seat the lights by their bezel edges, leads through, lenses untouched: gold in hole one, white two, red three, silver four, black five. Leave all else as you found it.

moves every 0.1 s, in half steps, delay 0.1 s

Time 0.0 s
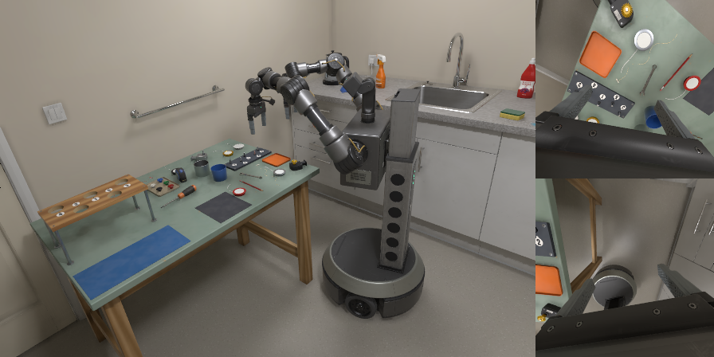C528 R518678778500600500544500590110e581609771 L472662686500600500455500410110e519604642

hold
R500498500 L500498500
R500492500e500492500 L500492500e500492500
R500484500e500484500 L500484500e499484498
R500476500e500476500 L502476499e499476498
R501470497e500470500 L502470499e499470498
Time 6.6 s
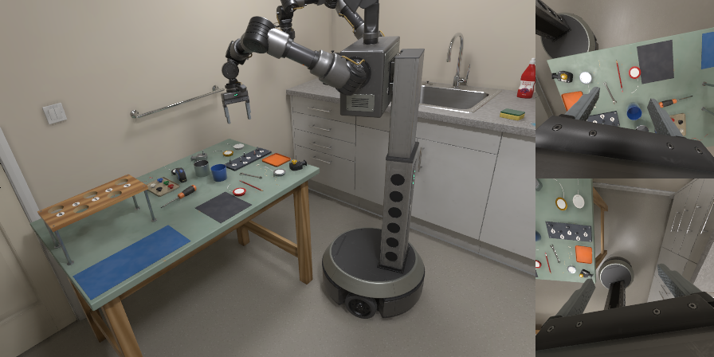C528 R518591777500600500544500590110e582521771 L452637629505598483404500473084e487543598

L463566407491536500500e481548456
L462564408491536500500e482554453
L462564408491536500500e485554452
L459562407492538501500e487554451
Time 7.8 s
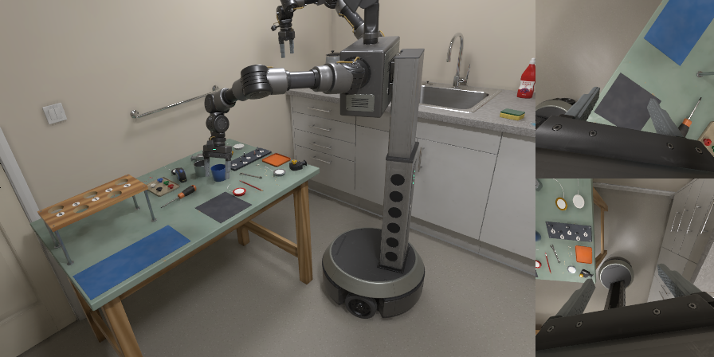C528 R518591777500600500544500590110e582521771 L429673575485594470411501546084e483578567

L463546427494530507500e517556453
L472532447495522504500e517540464
L481520467497516503500e511530475
L490508487
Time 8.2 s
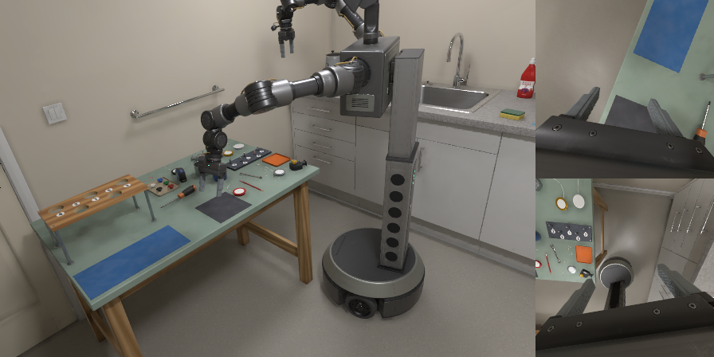C528 R518591777500600500544500590110e582521771 L423681562478593470421501561084e486587560

hold
hold
hold
hold
B500500498
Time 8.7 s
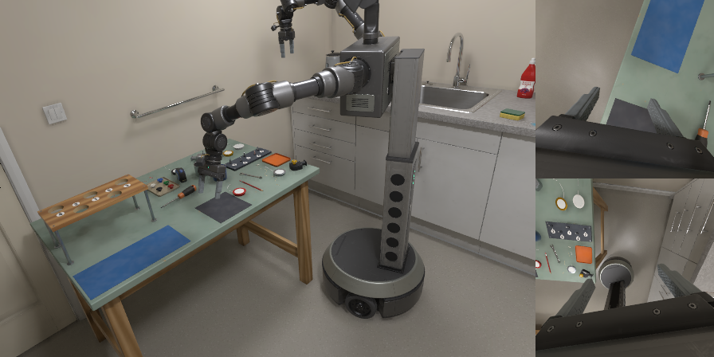C528 R518591777500600500544500590110e581521770 L423681562477593470421500561084e487588559

B500500490
B500500479
R503500503 L500498504 B500500467
L501498506 B500500457
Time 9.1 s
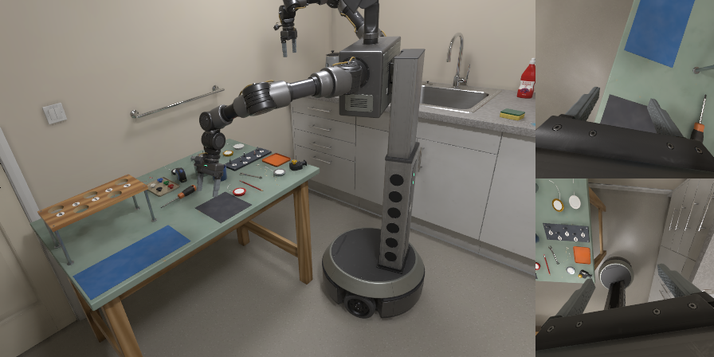C528 R524591782500600500549500587110e588521772 L418681572475593471424500565084e482588566

L501498506 B500500447
R503500503 L500498504 B500500439
R503500503 B500500433
L501498502 B500500428
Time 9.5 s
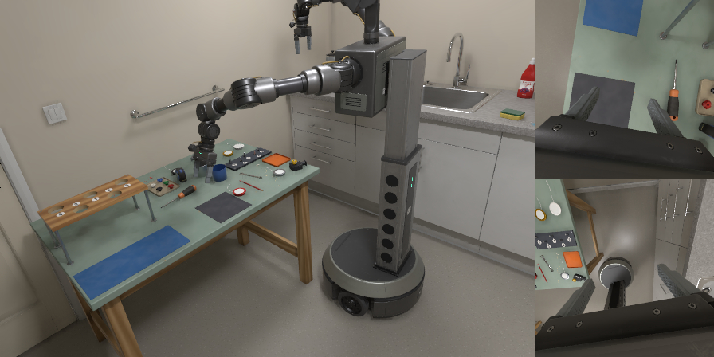C528 R552591798500600500566500575110e609521775 L405681614470593477439500579084e468588591

B500500423
B500500419
B500500418
B500500420
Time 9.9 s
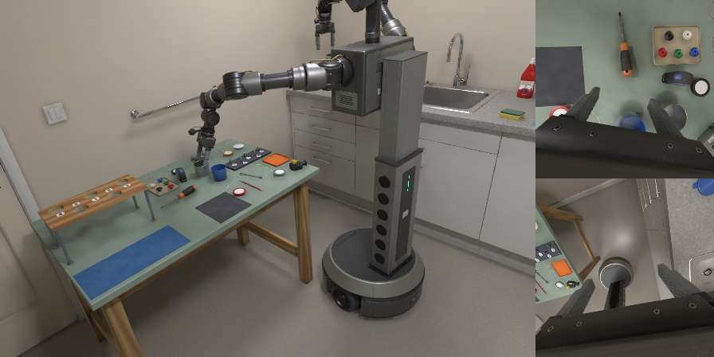C528 R588591809500600500581500558110e637521773 L402681665466593484459500591084e457588627

B500500422
B500500426
B500500432
B500500439
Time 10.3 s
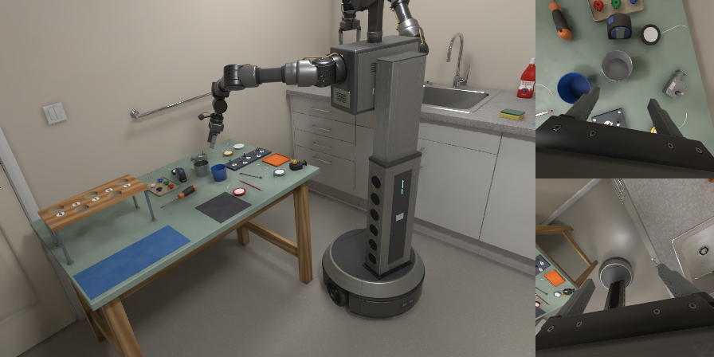C528 R621591811500600500592500539110e662521765 L409681710463593492479500598084e455588663

B500500447
B500500456
L498502496 B500500466
R497498499 B500500477
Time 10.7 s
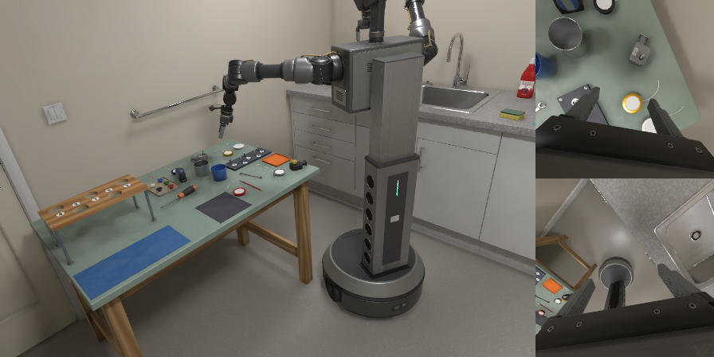C528 R639591809500600500596500529110e677521758 L416681733462592496491500600084e457588684

R496498500 L498500495 B500500489
R493500499
L497500497
hold
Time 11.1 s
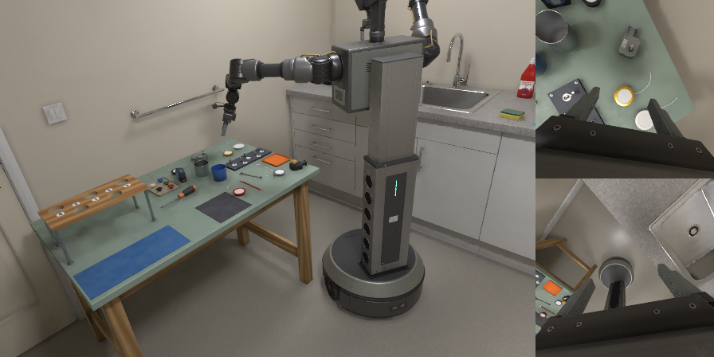C528 R641591809500600500596500527110e678521757 L417681736462593497493500600084e458588687

hold
hold
L502514504
L501534506
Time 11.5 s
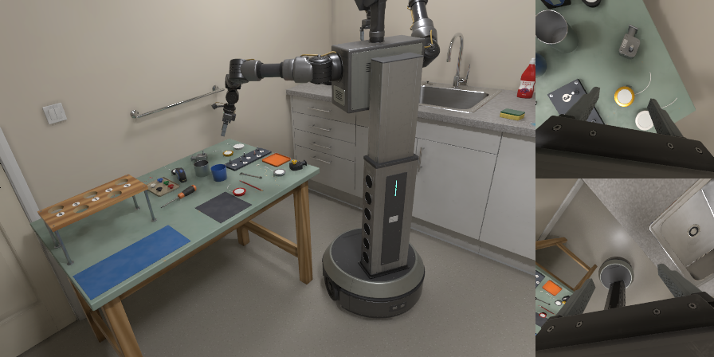C528 R641591809500600500596500527110e678521757 L418682737462593497492500600084e458588687

L502560510500502500500
L503578512
L503586512
L502582510
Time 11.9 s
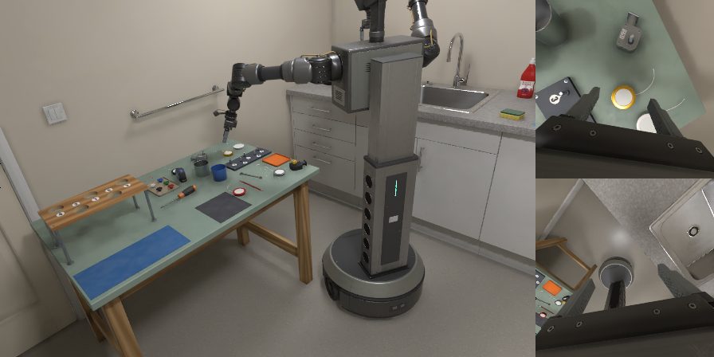C528 R641591809500600500596500527110e678521757 L418696738462593497493500600084e460597693

L503566507
L502548504
L501526502
L502514499
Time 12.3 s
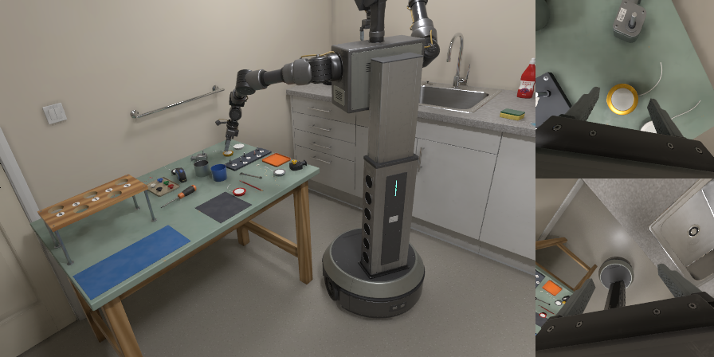C528 R641591809500600500596500527110e678521757 L418707740462593497493500600084e463604697

L502506499
L500502500
hold
L500500500
hold
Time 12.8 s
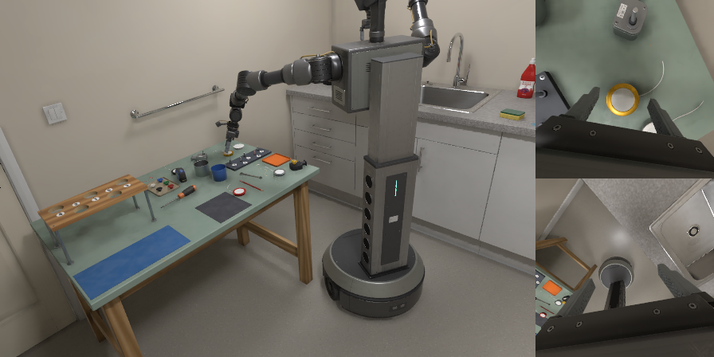C528 R641591809500600500596500527110e678521757 L418708740462593497493500600084e464605697

hold
L502508499500502500496
L503518501500502500493
L503524501
L503524501500500500492
